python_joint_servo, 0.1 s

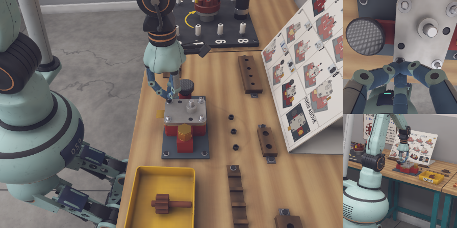R joints -5 -1 122 -1 48 114, 345 31 914, 0 0 -100, -32 -95 0, 0, tips 0 -7 148, 7 2 147, -5 4 147. Torso joints 162. Base. Camera 467 -460 1359, -16 67 -72, 98 17 -7
arm.servo_j([-0.088, -0.018, 2.133, -0.022, 0.831, 1.993])
arm.gripper.move(0.000)
arm.move_thumb(0.000, -0.007, 0.148)
arm.move_index(0.007, 0.002, 0.147)
arm.move_middle(-0.005, 0.004, 0.147)
torso.move(0.162)
base.move(0.000, 0.000, 0.000)

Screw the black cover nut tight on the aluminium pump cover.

arm.servo_j([-0.087, -0.018, 2.133, -0.021, 0.831, 1.477])
arm.move_thumb(0.000, -0.002, 0.144)
arm.move_index(0.001, 0.000, 0.144)
arm.move_middle(0.000, 0.000, 0.144)
